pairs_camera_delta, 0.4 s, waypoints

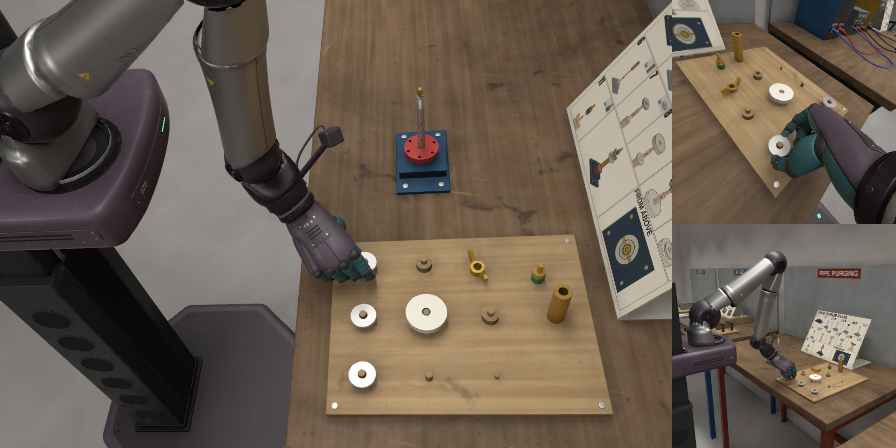R 39 58 961, 45 39 80, 42 70 -58, 18, tips 15 24 125, 15 70 125, 7 43 69, -10 40 61, -21 40 55. Base. Camera 1689, -13 -59 -80

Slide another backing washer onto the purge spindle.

position x=+3 y=-47 z=-29 grip=-15 thumb thumb_x=+1 thumb_y=+11 thumb_z=-3 index index_x=+1 index_y=-11 index_z=-2 middle middle_x=+0 middle_y=+0 middle_z=-4 ring ring_x=+0 ring_y=+0 ring_z=-3 little little_x=+0 little_y=+1 little_z=-3 | base forward=+0 left=+0 turn_left=+0.0
